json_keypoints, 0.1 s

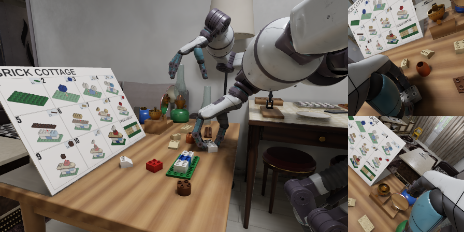R 684 -116 998, 0 0 -100, 100 0 0, 119, tips 21 -14 152, 30 130 154, 6 130 155. L 601 137 783, 1 -1 -100, -98 -22 -1, 25, tips 22 -37 152, 33 -83 154, 9 -82 154. Camera 673 792 1024, 8 -97 -23, -100 -8 1
{"right": {"points": [684.0, -115.7, 1118.1, 614.3, -115.7, 998.2, 753.3, -115.7, 998.1], "thumb": [21.3, -13.5, 151.9], "index": [30.0, 129.6, 153.6], "middle": [5.7, 130.2, 154.5]}, "left": {"points": [599.8, 138.1, 903.4, 578.8, 132.4, 783.3, 623.1, 142.4, 783.6], "thumb": [21.7, -36.7, 152.4], "index": [33.2, -82.7, 154.4], "middle": [8.6, -82.4, 153.8]}}

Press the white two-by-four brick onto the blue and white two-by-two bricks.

{"right": {"points": [684.0, -115.8, 1118.1, 614.3, -115.7, 998.1, 753.3, -115.7, 998.0]}, "left": {"points": [599.8, 138.1, 903.5, 586.2, 134.1, 783.4, 615.7, 140.8, 783.6], "thumb": [25.6, -68.8, 140.1], "index": [31.4, -64.6, 149.2], "middle": [7.9, -66.5, 147.8]}}
